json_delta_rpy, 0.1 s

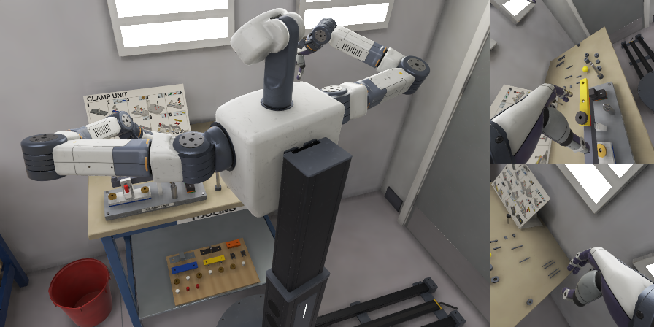R 449 -401 386, 0 -1 -100, 99 17 0, 36, tips 15 21 124, 24 72 125, 6 72 125, -10 40 66, -22 39 59. L 477 188 187, 4 -2 -100, -15 99 -2, 96, tips 15 11 123, 22 -104 125, 6 -99 126, -10 -40 66, -21 -39 60. Base. Camera -554 495 1015, 64 -43 -63, -55 -84 2

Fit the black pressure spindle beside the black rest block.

{}
